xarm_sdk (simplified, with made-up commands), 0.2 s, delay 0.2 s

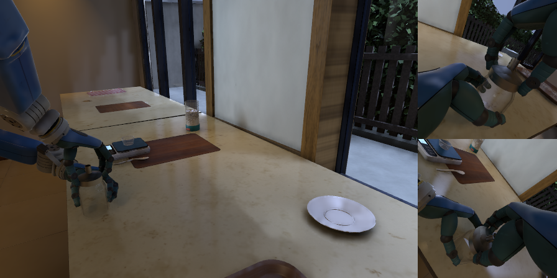R 459 -185 109, 1 -1 -100, 99 15 1, 50, tips 10 10 124, 22 74 125, 5 75 126. L 457 -188 44, -20 -89 -41, -98 22 0, 59, tips 16 -7 125, 21 -80 125, 4 -82 125. Base. Camera 341 -862 411, 55 77 -33, 80 -59 -3
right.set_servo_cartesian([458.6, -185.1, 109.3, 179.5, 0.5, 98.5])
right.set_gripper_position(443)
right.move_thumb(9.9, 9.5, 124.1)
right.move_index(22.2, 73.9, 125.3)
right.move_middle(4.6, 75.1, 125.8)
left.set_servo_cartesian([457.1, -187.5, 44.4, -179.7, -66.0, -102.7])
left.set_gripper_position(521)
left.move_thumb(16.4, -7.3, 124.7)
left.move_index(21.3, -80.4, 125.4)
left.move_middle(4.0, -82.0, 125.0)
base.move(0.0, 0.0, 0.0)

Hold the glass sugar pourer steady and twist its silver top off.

right.set_servo_cartesian([455.9, -187.2, 109.0, 180.1, 0.0, 149.7])
right.set_gripper_position(311)
right.move_thumb(16.3, 54.5, 112.1)
right.move_index(20.2, 43.3, 115.1)
right.move_middle(5.2, 56.2, 119.6)
left.set_servo_cartesian([458.4, -186.0, 44.1, -179.9, -66.1, -102.6])
left.set_gripper_position(388)
left.move_thumb(18.4, -52.5, 113.6)
left.move_index(20.3, -50.1, 118.2)
left.move_middle(4.4, -64.9, 121.1)
